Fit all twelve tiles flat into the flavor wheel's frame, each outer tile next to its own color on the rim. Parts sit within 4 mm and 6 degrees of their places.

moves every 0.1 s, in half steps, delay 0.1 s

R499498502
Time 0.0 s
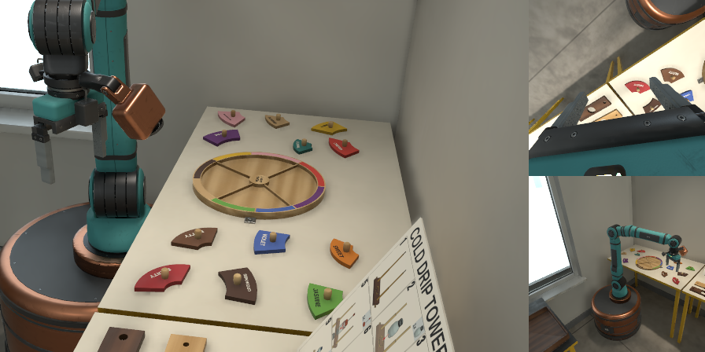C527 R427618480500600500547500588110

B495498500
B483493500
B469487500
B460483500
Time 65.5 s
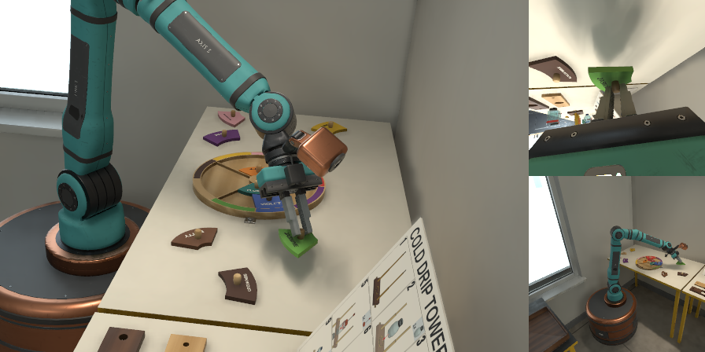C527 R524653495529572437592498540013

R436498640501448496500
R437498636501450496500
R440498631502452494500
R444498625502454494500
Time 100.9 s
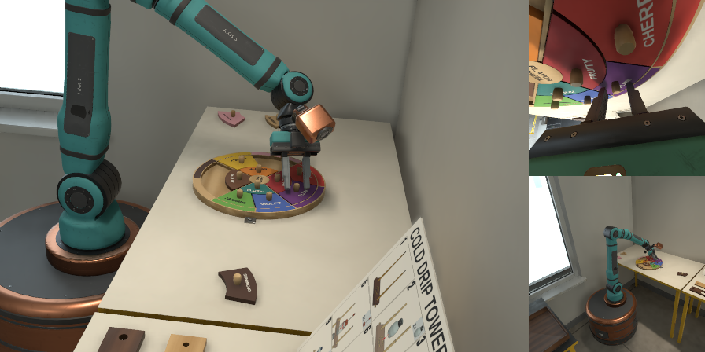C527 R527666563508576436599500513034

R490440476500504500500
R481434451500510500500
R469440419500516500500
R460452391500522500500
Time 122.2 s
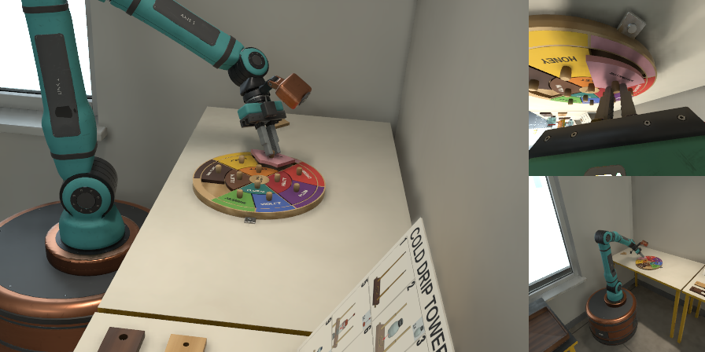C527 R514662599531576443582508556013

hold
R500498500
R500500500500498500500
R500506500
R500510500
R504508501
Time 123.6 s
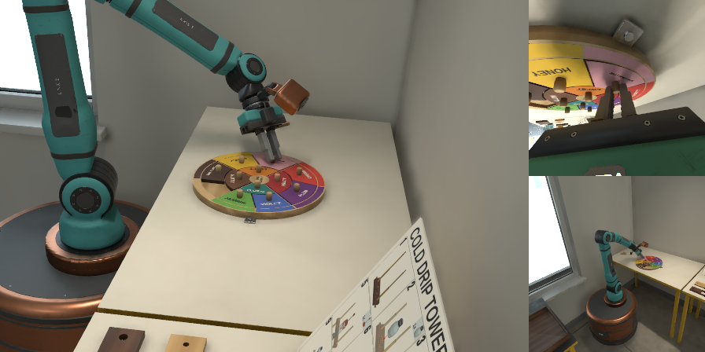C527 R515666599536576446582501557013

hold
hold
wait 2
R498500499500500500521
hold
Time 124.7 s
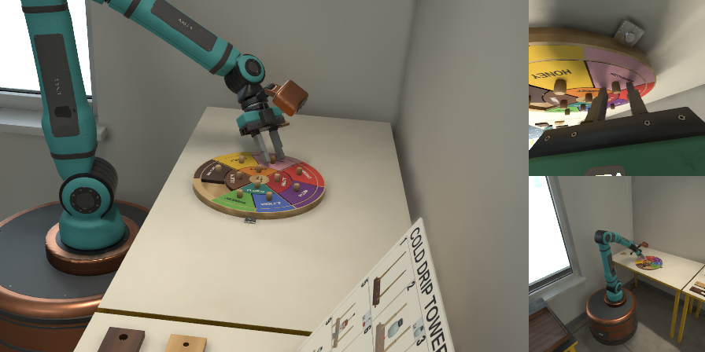C527 R515666599537577447582500557034

R498438529500492500500
R500434558500482500500
R499440593501472498500
R499456622501462498500
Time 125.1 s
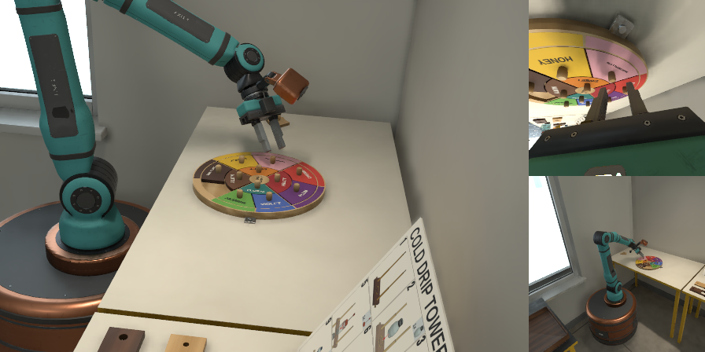C527 R515659603539577448580500560034

R499470643501456498500
R498482653500452500500
R499490658500452500500
R499494660502450501500
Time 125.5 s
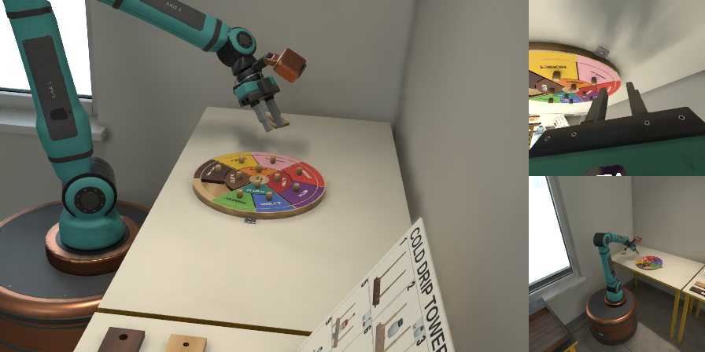C527 R515653623549576458565500576034

R498498662502450501500
R498500662502450501500
R497502659502452499500
R498504649502454499500
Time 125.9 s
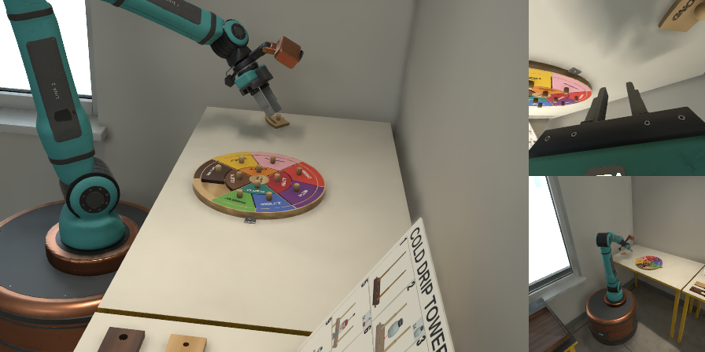C527 R515652648558576472543501590034

R497508636502458499500
R498514618502464501500
R498518597502470501500
R498522574502476501500
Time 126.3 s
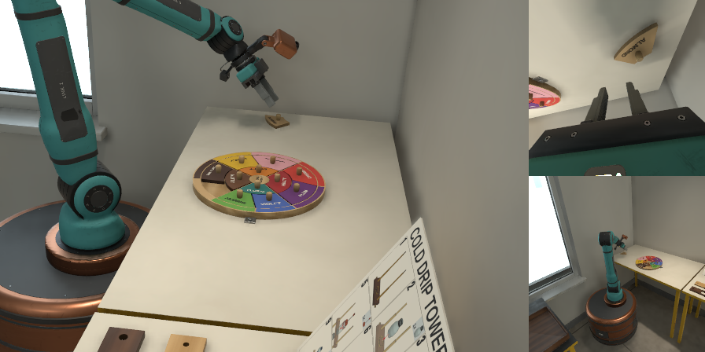C527 R515654670564576486521501598034

R498524551502484501500
R498520531502490501500
R498514516
R498508508
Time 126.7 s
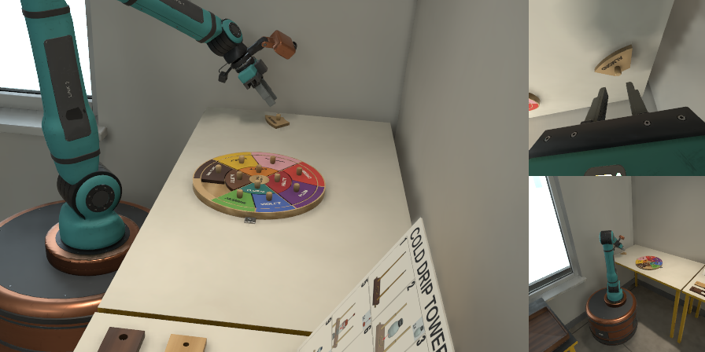C527 R515657680564576493511500599034

hold
hold
hold
hold
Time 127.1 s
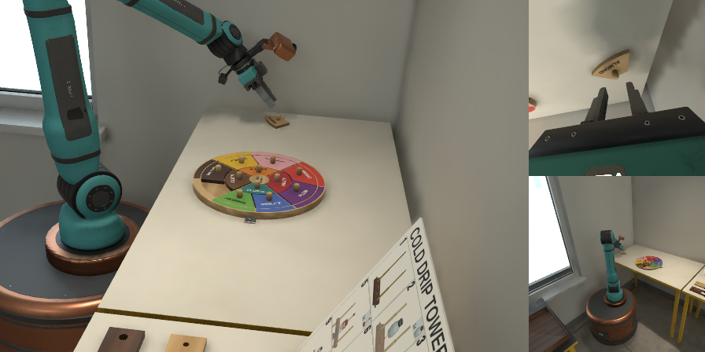C527 R515659681564576494510500600034

hold
hold
R497498497
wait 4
R504508499
R513520497499500498500
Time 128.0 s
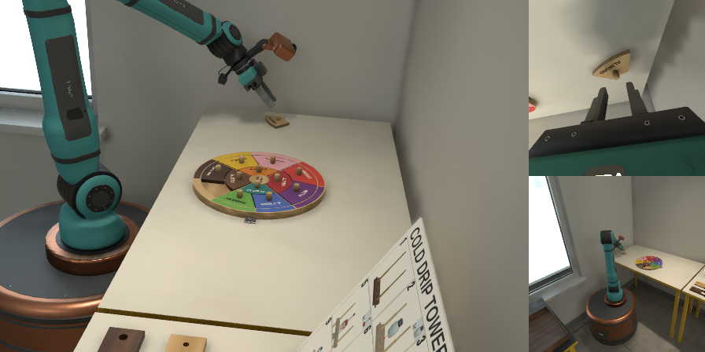C527 R515659681564576494510500600034

R521532498
R526538497
R524536496
R519532497
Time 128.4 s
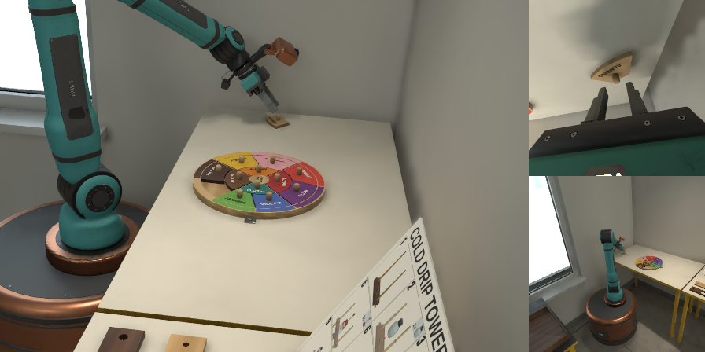C527 R518663680565576493510500600034

R515522498
R509514498
R504508499
hold
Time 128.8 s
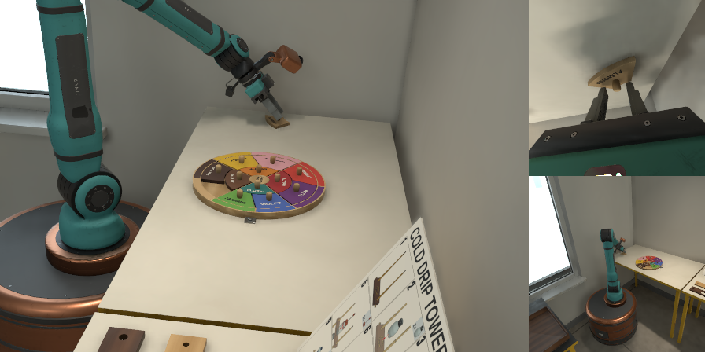C527 R521668680565576493510500599034

hold
R498498499500498500466
R498496499
hold
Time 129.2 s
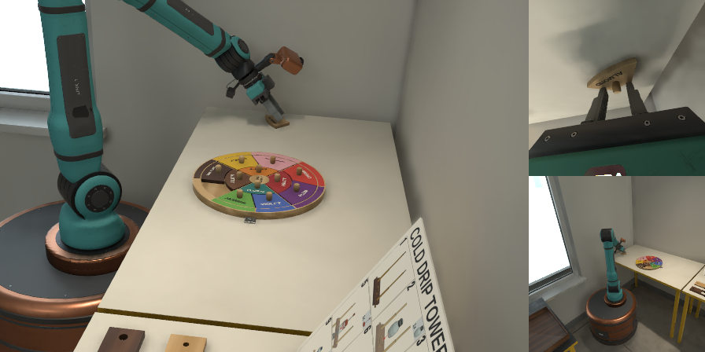C527 R521668680565576493510500600024

hold
hold
hold
R498484499
R497470497
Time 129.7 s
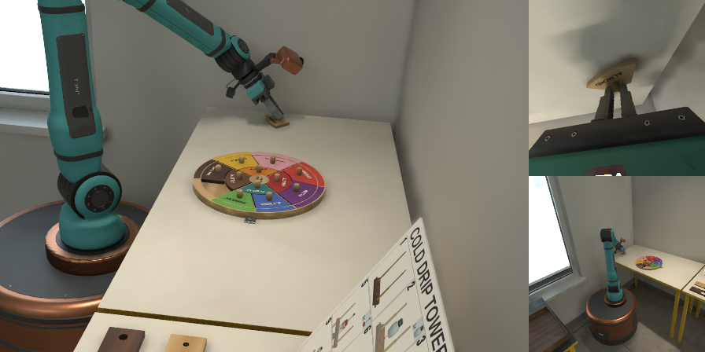C527 R521668680565576494509500600013

R494448486
R488434470
R478430438502500499500
R468436408502498499500
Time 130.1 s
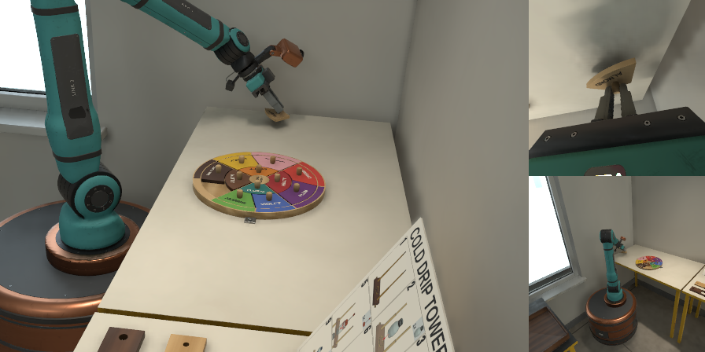C527 R521661678565576494509500600013

R458452382503498497500
R454468367
R452480360503498497500
R451490357502496499500
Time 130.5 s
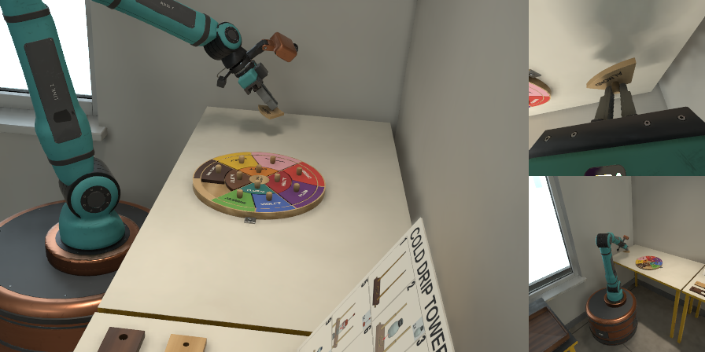C527 R515654660566575496508498600013

R451494355
R451496357501496498500
R454498362501498498500
R455496371501498496500
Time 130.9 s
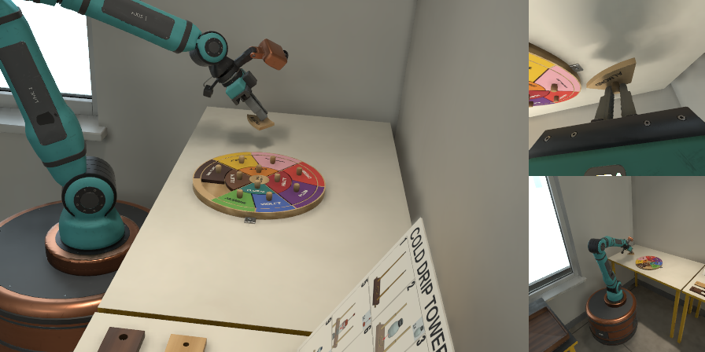C527 R507653637566575499505496600013

R458498378
R460498383501498498500
R462498385501498498500
R465498388502498499500
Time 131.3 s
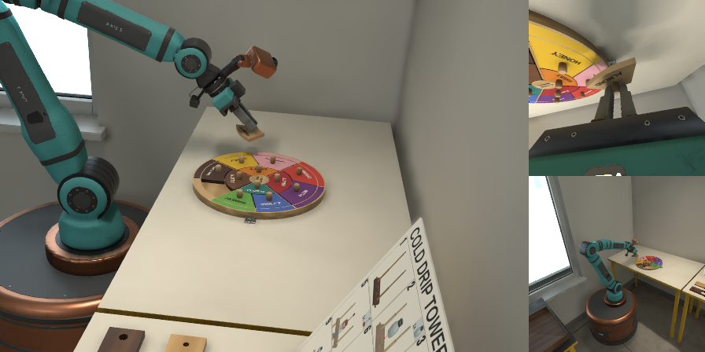C527 R501653618567574501504495600013

R466498391
R466498393502498499500
R464500390
R465498388501498498500
